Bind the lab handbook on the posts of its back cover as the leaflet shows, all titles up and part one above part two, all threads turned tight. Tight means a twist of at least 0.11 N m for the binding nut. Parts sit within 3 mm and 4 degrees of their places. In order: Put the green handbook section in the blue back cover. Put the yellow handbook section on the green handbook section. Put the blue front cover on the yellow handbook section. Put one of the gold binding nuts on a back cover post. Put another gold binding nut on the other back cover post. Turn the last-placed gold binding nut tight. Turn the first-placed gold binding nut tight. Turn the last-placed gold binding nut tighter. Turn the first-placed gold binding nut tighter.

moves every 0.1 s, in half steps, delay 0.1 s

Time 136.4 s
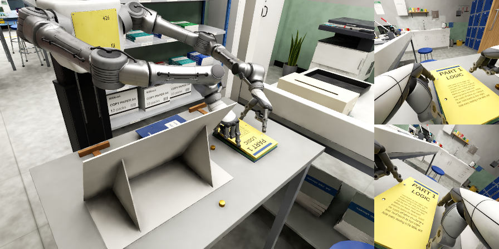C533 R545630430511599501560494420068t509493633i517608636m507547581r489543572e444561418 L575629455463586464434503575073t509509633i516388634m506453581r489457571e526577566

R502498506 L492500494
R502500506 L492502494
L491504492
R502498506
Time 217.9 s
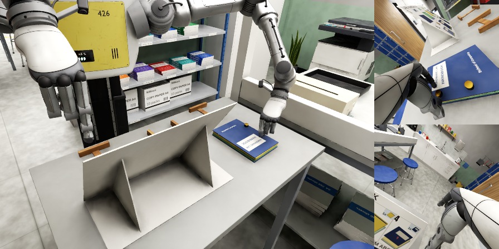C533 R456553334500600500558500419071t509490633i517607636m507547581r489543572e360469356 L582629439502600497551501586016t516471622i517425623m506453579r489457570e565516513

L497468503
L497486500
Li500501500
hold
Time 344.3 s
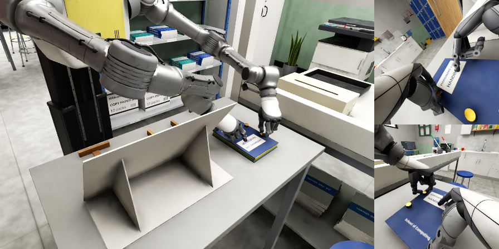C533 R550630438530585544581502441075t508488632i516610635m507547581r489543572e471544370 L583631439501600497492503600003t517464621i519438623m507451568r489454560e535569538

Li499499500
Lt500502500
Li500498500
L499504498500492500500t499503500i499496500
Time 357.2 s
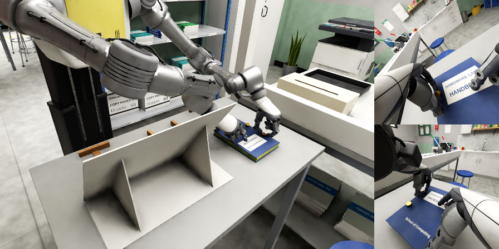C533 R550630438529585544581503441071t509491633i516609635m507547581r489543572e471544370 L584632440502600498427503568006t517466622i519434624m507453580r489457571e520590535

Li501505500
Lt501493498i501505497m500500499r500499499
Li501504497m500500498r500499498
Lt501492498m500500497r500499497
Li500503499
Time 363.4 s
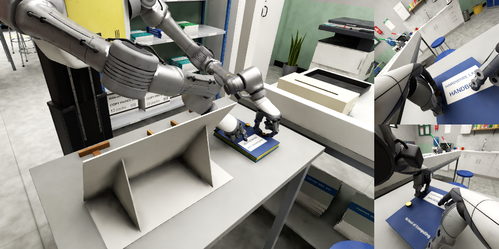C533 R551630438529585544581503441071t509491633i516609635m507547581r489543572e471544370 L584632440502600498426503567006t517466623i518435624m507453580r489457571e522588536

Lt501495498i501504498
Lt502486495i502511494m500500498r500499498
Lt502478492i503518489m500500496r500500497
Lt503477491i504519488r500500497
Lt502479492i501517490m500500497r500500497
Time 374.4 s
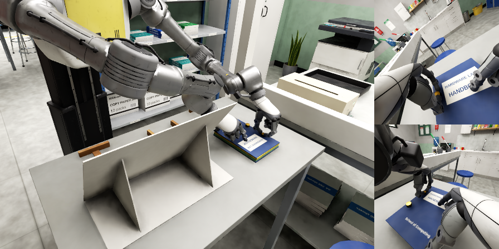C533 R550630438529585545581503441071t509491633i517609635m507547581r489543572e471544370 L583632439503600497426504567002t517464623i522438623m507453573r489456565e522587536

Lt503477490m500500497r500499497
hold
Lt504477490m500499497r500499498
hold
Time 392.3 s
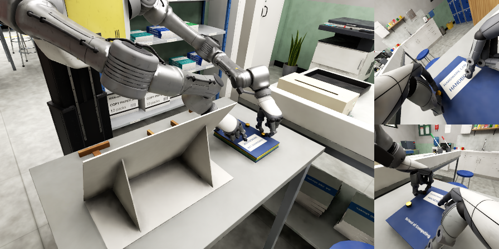C533 R550630438529585544581503441071t509491633i516609635m507547581r489543572e471544370 L584632440502600497452503588005t517465622i519436623m507452568r489454560e529577541

Lt499505500m500502508
Ri498489502 Lt500501500i500497500m500502508r500500507
Lm500500507r500501506
Lr500501506
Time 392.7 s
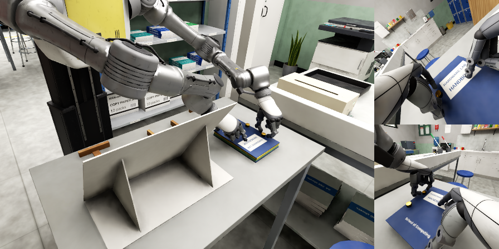C533 R550630438529585544581503441071t509491633i516609635m507547581r489543572e471544370 L584632440502600497452503588013t516471622i518428623m507454575r489455565e529577541

Lm500499503
hold
hold
hold
L499500498500482500500
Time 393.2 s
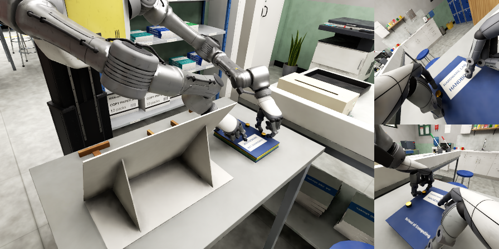C533 R550630438529585544580503441071t509491633i517609635m507547581r489543572e471544370 L584632440502600497452503588013t516470622i518429623m507453580r489456571e529577541

L497502497500462500500
L496504498500452500500
Ri497489502 L497502500500454500500
L499500498500470500500
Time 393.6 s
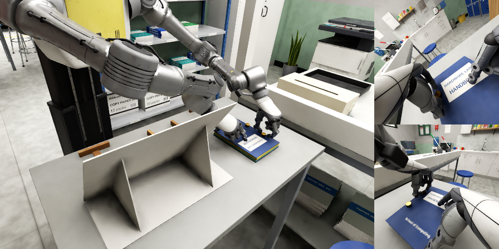C533 R550630438529585544580503441071t509491633i517609635m507547581r489543572e471544370 L584632440502600497435503576013t516470622i518429623m507453580r489456571e525583539

hold
hold
hold
hold
hold
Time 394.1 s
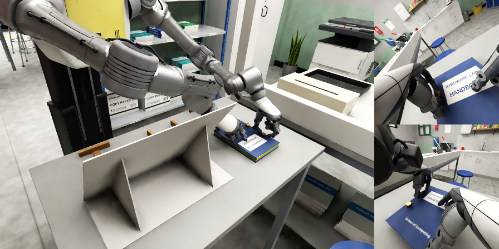C533 R550630438529585544581503441071t509491633i516608635m507547581r489543572e471544370 L584632440502600498426503567013t516470622i518429623m507453580r489456571e523587536

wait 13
Lt500501500
L497500500t500497501i500503501
Lt501496501i500504501
Li500505500
Lt501495500i501506500
Lt500499500i501506500
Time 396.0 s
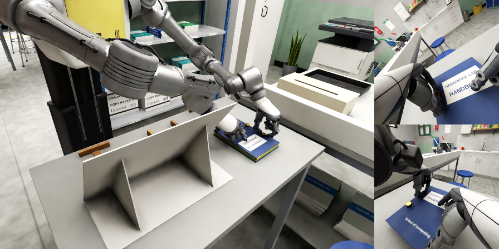C533 R550630438529585544581503441071t509491633i516609635m507547581r489543572e471544370 L584632440502600498426503567008t517467623i518432624m507453580r489456571e522587536

Li501505500
Ri497490502 Lt501494498i501505498
Lt502485495i502512493m500500497r500500498
Lt502477491i503519488r500500497
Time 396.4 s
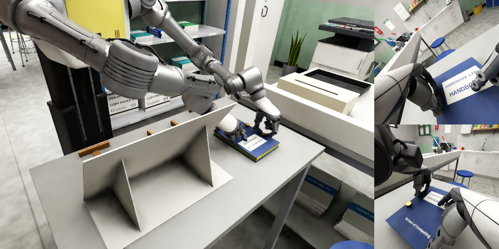C533 R550630438529585544581503441071t509491633i516608635m507547581r489543572e471544370 L584632440502600498426503567004t517465622i519437624m507453579r489456571e522587536

Ri497490501 Lt503476490i504520488m500500496r500500497
R493522501i497491501 L497502500t503477490m500500497r500500497
Ri497491501 Lt502477490m500500497r500500497
Lt503477490m500500497r500500497
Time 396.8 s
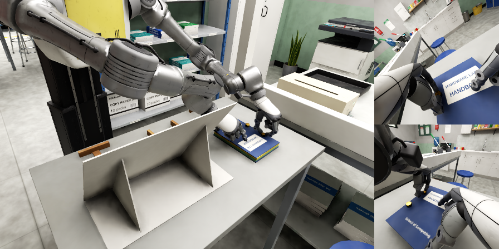C533 R550630438529585544581503441071t509491633i516609635m507547581r489543572e471544370 L584632440503600498426504567003t517464622i519438623m507453575r489456567e522587537

Ri497490502 Lt503477490i504519490m500500497r500499497
Ri497489502 Lt503477490m500500497r500499497
L499504498500498500500t503477490m500500497r500499497
Lt503477490m500500497r500499497
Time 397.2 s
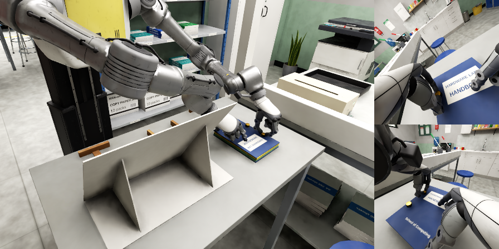C533 R550630438529585544581503441071t509491633i516609635m507547581r489543572e471544370 L584632440503600498426504567003t517464622i519438623m507453571r489455563e523587537

Lt503476490m500499497
Lt503476490r500499498
Lt503476490r500499499
Lt503476490
Lt503476490
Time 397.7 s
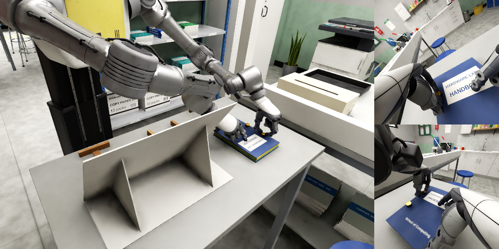C533 R550630438529585544581503441071t509491633i516609635m507547581r489543572e471544370 L584632440503600497426504567003t517464623i519438623m507452568r489454560e522587537

L499504498500508500500t503476490
L499504498500518500500t503476490
L500504500500526500500t503477490
L500504500501530502500t503477489
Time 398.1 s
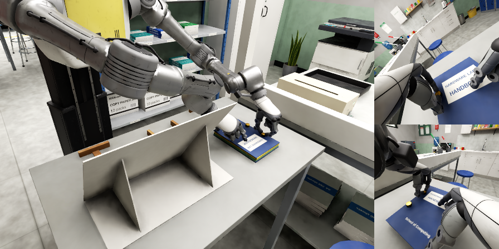C533 R550630438529585544581503441071t509491633i516609635m507547581r489543572e471544370 L584632440503600497433504574003t517464623i519437623m507452568r489454560e524584538

L499504498500530500500t503477489
L499506498500530500500t503477490
L499506498500530500500t502478491i504519489
L499506498500530500500t502478491
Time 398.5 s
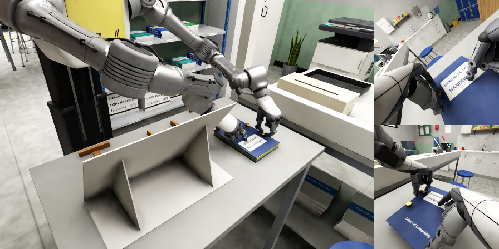C533 R550630438529585544581503441071t509491633i516609635m507547581r489543572e471544370 L584631440502600497448504585002t517463622i519437623m507452568r489454560e527580540

L499506498500530500500t502480492i504517490
L499506498501530502500t502482493i503516492
L499506498501530502500t502482493m500500501r500500501
L497506497500530500500t502482493
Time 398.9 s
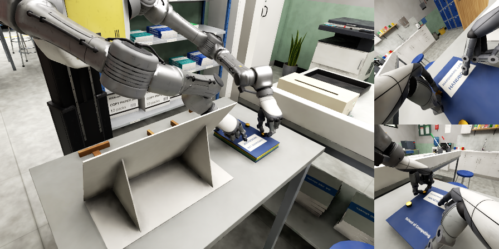C533 R550630438529585544581503441071t509491633i516609635m507547581r489543572e471544370 L584631440501600497469503595002t517463622i519437623m507452568r489454560e533572541

L497506497500524500500t502484494i503514493
Lt501487496i502511495m500500501r500501501
Ri498489502 Lt500491497i501507497m500500502r500501502
Lt500496499i500503499m500501503r500501503
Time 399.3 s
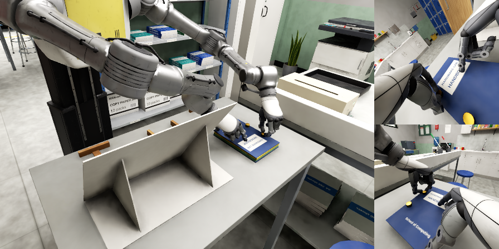C533 R550630438529585544581503441071t509491633i516609635m507547581r489543572e471544370 L584631440501600497479504598002t517463622i519437623m507452569r489454561e534569540

Lm500501504r500501504
hold
L499500498500500500500t500495499m500500503r500501503
Lt500495499m500500503
Lt500495499
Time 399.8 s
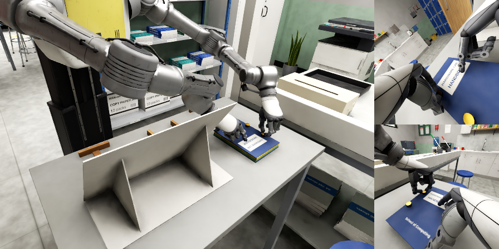C533 R550630438529585544581503441071t509491633i516609635m507547581r489543572e471544370 L584631440501600497479504598002t517464622i519437623m507453574r489456566e535569540

hold
L499500498
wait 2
L499500498
Lt500496499
Lt500499500i500501500
Lt500501500i500499500
hold
Lt500501500
Lt500502500i500498500
Lt499503500i499497500
Lt499506500i499493500m500500501r500500501
Lt499504500m500500502r500500503
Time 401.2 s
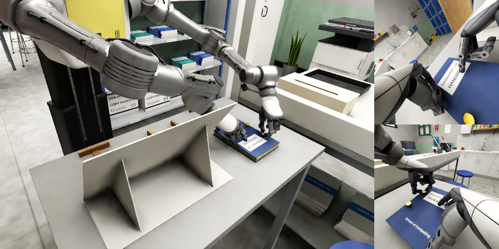C533 R550630438529585544580503441071t509491633i517609635m507547581r489543572e471544370 L584631440501600497479504598005t517465622i519435624m507453576r489456567e535569540

hold
Lm499500503r500501503
Ri497489502
hold
Lm500500501
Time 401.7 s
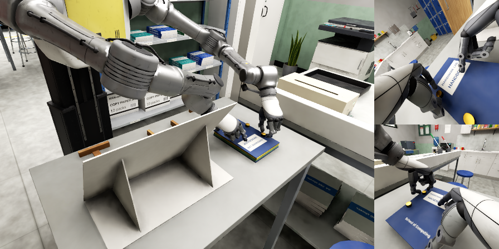C533 R550630438529585544581503441071t509491633i516609635m507547581r489543572e471544370 L584631440501600496479504598012t516469622i518429624m506453580r489457571e535569540

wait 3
L497504500501466502500
L494508500501432502500
L493506498500414500500e440590485
L496502498500416497500
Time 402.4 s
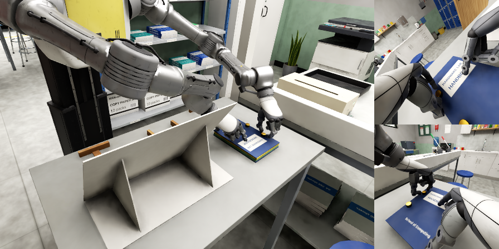C533 R550630438529585544580503441071t509491633i516609635m507547581r489543572e471544370 L584632440501600498451502587012t516469622i518429624m507453580r489457571e528579540

L499500498500444497500
L499500498500476497500
hold
hold
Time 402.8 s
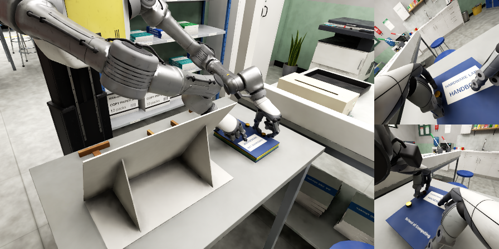C533 R550630438529585544581503441071t509491633i516609635m507547581r489543572e471544370 L584632440502600498426503567012t516469622i518429624m507453580r489457571e523586537

hold
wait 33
L500502500
L500504497
hold
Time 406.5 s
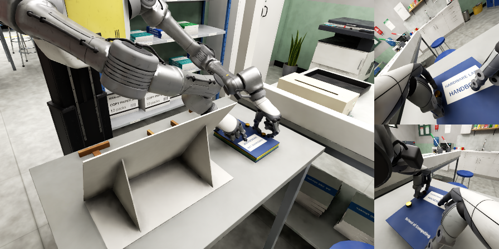C533 R550630438529585544581503441071t509491633i516609635m507547581r489543572e471544370 L584633440503600498426503567012t516469622i518429624m507453580r489457571e523587537

L499500498
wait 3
Lt500499500
Lt501496500i501504500
Lt501495500i501505500
Lt501495500i500505500
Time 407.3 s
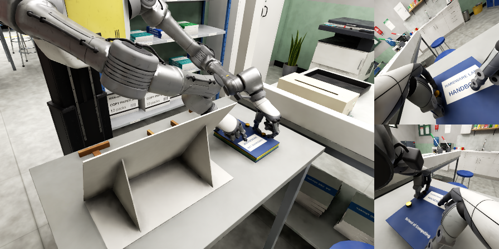C533 R550630438529585544581503441071t509491633i516609635m507547581r489543572e471544370 L584633440503600498426503567009t517468622i518431624m507453580r489457571e523587537

Lt500499500i500505500
Li500505500
Li501505500
Lt501495498i501503498
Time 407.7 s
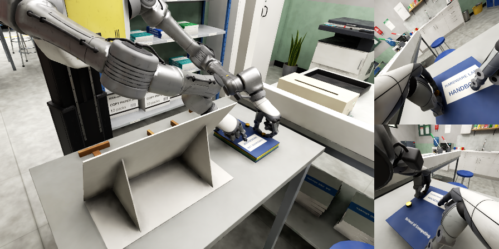C533 R550630438529585544581503441071t509491633i516609635m507547581r489543572e471544370 L584633440503600498426503567006t517467623i518435624m507453580r489457571e523587537

Lt501490497i501507496m500500497r500499498
Lt502486496i502510494r500500497
Lt501487496m500500496r500500497
Ri498489502 Lt501487496i502510495m500500497r500500497
Lt501488496m500500497r500500497
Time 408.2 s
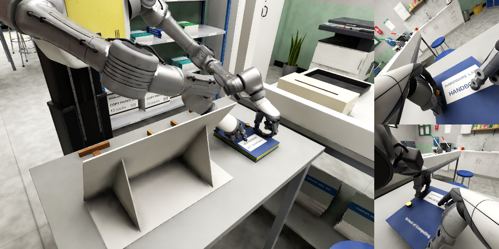C533 R550630438529585544581503441071t509491633i516609635m507547581r489543572e471544370 L584633440503600498426503567004t517465622i519436623m507453577r489457568e523587537

Lt501488496m500500497r500500497
Lt501488496m500500497r500499497
hold
Lt501488496m500500497r500499497
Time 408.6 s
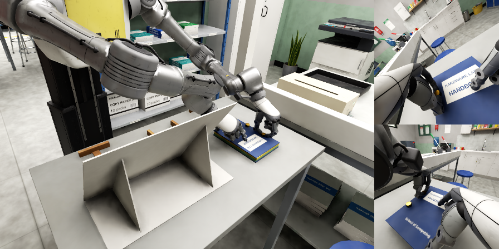C533 R550630438529585544580503441071t509491633i517609635m507547581r489543572e471544370 L584633440503600498426503567004t517464622i519436623m507453573r489456565e523587537

hold
Lt501488496m500500497r500499498
hold
Lt501488496m500499498r500499499
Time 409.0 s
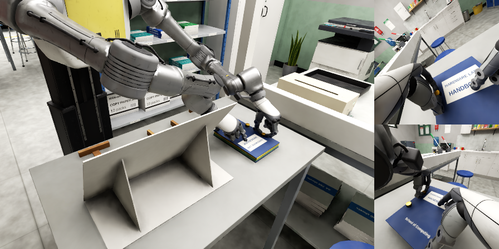C533 R550630438529585544580503441071t509491633i517609635m507547581r489543572e471544370 L584633440503600498426503567004t517464622i519436623m507453569r489455562e523587537

L499498498500510500500
L499498498500522500500
L500500500502530499500
L500500500502532499500
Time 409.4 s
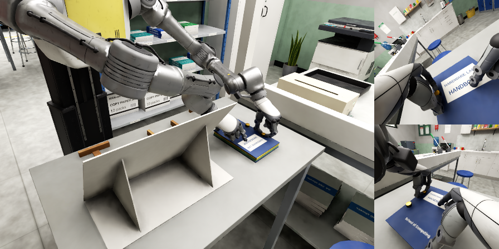C533 R550630438529585544580503441071t509491633i517609635m507547581r489543572e471544370 L584633440503600498433504574004t517464622i519436623m507452568r489454561e524585538

Ri497489502 L500498500500532500500t501488496m500499500r500499499
L500498500500532500500t501488496
L500498500500534500500t501488496
L500498500501534502500t501488496
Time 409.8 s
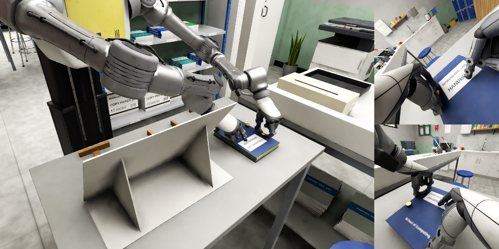C533 R550630438529585544580503441071t509491633i516608635m507547581r489543572e471544370 L584633440503600498451503587004t517464622i519436623m507451568r489453560e528579540

L500498500501532502500t501488496
L500498500502532499500t501488496
L497498500502532499500t501489497i502511495
L497498500500534500500t501489497
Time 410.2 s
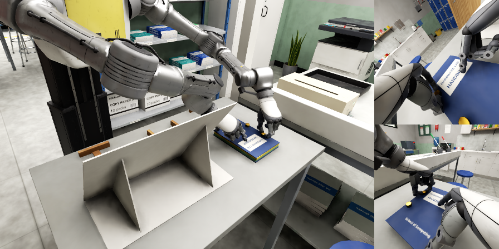C533 R550630438529585544581503441071t509491633i516608635m507547581r489543572e471544370 L584633440503600498473503596004t517464622i519435623m507451568r489453560e533572541

L497500500501534502500t501489497
L500498500501532502500t501489496
L500498500502532499500t501489496
L500498500502532499500t501489496
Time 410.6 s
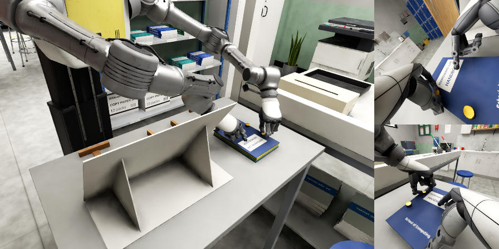C533 R550630438529585544581503441071t509491633i516608635m507547581r489543572e471544370 L583633440503600498496502600004t517464622i520435624m507451568r489453560e537566539

L500498500502532499500t501489497
L502498499501532502500t501489497i501512494
L502498499501524502500t501490497
Lt500490496
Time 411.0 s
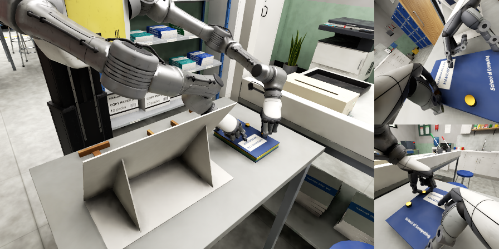C533 R550630438529585544581503441071t509491633i516608635m507547581r489543572e471544370 L583632440503600498518502598004t517463622i519435623m507451568r489453560e539564535

Lt501489496
Lt500489497
Lt500491497i502511495e487530490
Lt500496499i501505498
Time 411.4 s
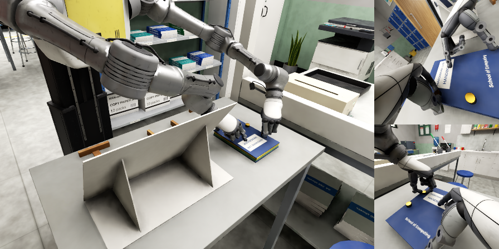C533 R550630438529585544581503441071t509491633i516608635m507547581r489543572e471544370 L583632440502600498520502598004t517463622i519435623m507451568r489453560e540563534

L498500501500500500500t500500499i500499500
Lt500501500
hold
Lt500501500i500500499
Lt500502500i500499500
Lt500503500i500498500
Li500498500
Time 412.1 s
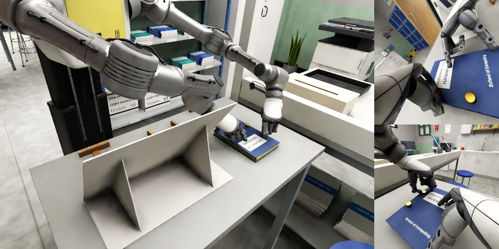C533 R550630438529585544581503441071t509491633i516608635m507547581r489543572e471544370 L583632440503600498521502598010t517467622i518431624m507451568r489453560e538567533

Lt500501500
Lm500501504r500502504
Lm500501506r500503507
Lm500500506r500503507
Lm500500507r500501506
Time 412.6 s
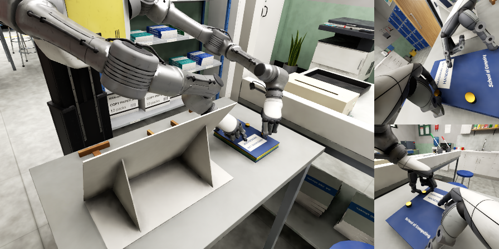C533 R550630438529585544581503441071t509491633i516608635m507547581r489543572e471544370 L583632440502600498521502598010t517467622i518431624m507452573r489456566e538567533

Lt500501500m500500506r500500505
Lm500501505
Lm500500502
Lm500500501
Lm500500501
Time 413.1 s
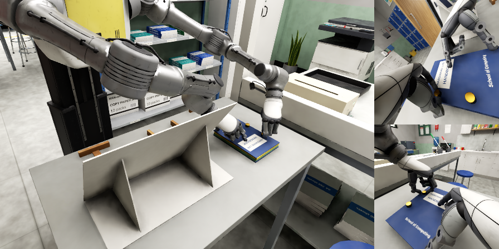C533 R550630438529585544581503441071t509491633i516608635m507547581r489543572e471544370 L583632440502600498521502598010t517468622i518430624m507453580r489456571e538567533

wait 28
L500500497498500504500
L500500494498500507500
hold
hold
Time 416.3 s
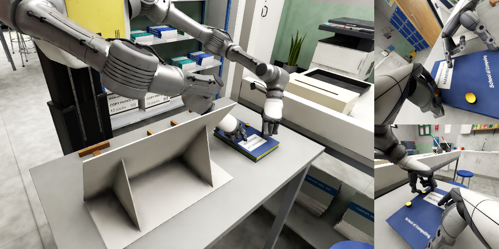C533 R550630438529585544581503441071t509491633i516608635m507547581r489543572e471544370 L584633439500600497521503598010t517468622i518430624m507453580r489456571e538567532

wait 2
Lt500499500i500502500
Lt500496500i500505500
hold
Lt501496500i501505500
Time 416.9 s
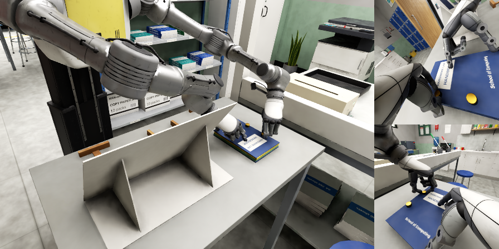C533 R550630438529585544581503441071t509491633i516608635m507547581r489543572e471544370 L584633439499600497521503598007t517466622i518434624m507453580r489456571e538567532

Lt500501500i501505500
Lt500499500i500502499
Lt501490497i501509495m500500498r500500499
Lt502481493i503516490m500500496r500500497
Lt502477491i504520489
Lt502478491i504519489m500500497r500500497
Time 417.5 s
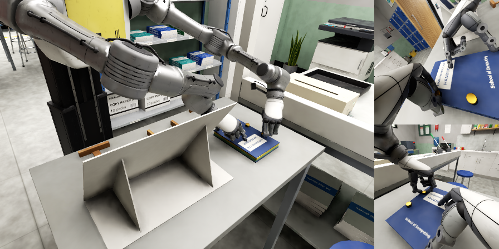C533 R550630438529585544581503441071t509491633i516608635m507547581r489543572e471544370 L584633439499600497521503598004t517465622i519436623m507453578r489456570e538567532

L499498498t502479492i504520489m500500497r500500497
Lt502479492m500500497r500500497
Lt502479492m500500497r500500497
Lt502479492m500500497r500499497
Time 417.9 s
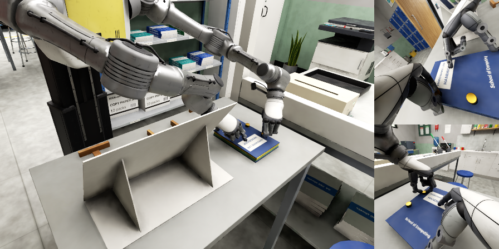C533 R550630438529585544581503441071t509491633i516608635m507547581r489543572e471544370 L584633439499600497521503598003t517464622i519437623m507453574r489456565e538567532

Lt502479491m500500497r500499497
Lt502479491m500500497r500499497
Lt502479491m500500497
Lt502479492m500499498r500499498
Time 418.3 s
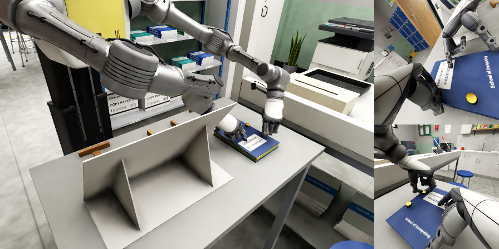C533 R550630438529585544581503441071t509491633i516608635m507547581r489543572e471544370 L584633439499600497521503598003t517464621i519437623m507453569r489455561e538567532

Lt502479492m500499498
Lt502479492m500499499r500498499
Lt502479492
Lt502479492
Lt502479492
Lt502479492
L499500498498504501500t502479491
L499500498500514500500t502478491
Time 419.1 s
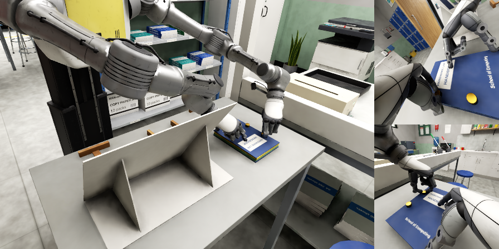C533 R550630438529585544581503441071t509491633i516608635m507547581r489543572e471544370 L584632439499600497521503598004t517464622i519437623m507452568r489453560e538567532

L499500498500522500500t502479492i504519490
L499500498500524500500t502479492
L497500500500520500500t502479492
Lt502481493i504518490
